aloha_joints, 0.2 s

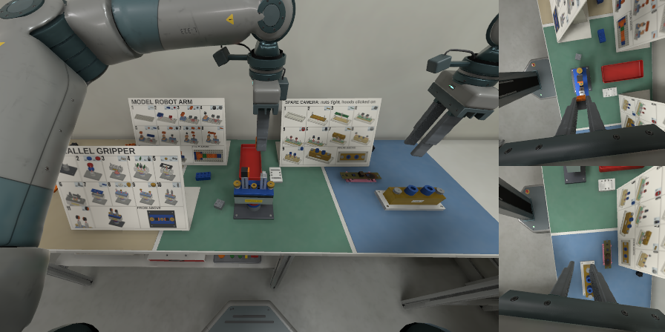R joints 103 70 -79 110 -77 110 -33, 499 -449 304, 0 1 -100, 97 -24 0, 38. L joints 110 13 -85 103 -70 94 0, 499 -41 318, 0 1 -100, 100 -2 0, 20. Torso joints 724. Base. Head 0 46. Camera 136 -12 608, 69 1 -72, 0 -100 -1
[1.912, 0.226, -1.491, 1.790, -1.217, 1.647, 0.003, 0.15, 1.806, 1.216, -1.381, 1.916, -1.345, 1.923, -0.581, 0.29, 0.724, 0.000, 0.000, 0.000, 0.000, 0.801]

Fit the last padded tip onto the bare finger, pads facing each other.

[1.908, 0.248, -1.489, 1.799, -1.218, 1.645, -0.008, 0.00, 1.810, 1.196, -1.382, 1.921, -1.342, 1.928, -0.558, 0.29, 0.724, -0.002, -0.010, -0.027, -0.001, 0.801]
